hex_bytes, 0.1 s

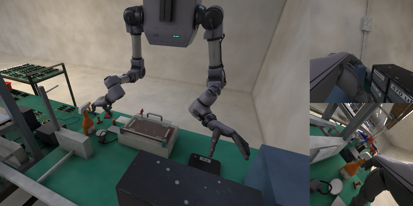R -331 553 805, -11 96 25, -96 -17 20, 96, tips 15 -12 123, 26 105 124, 5 106 125, -11 40 66, -27 38 60. L 267 443 380, -8 61 -79, -86 35 37, 96, tips 15 12 123, 26 -105 124, 5 -106 125, -16 -106 122, -40 -102 103. Base. Camera 743, 0 51 86, 100 -1 0

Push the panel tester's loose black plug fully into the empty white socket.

8167EE8678008008000008008008008008008008008008008008008008008008007AE829848800800800000800800800800800800800800800800800800800800800800800800
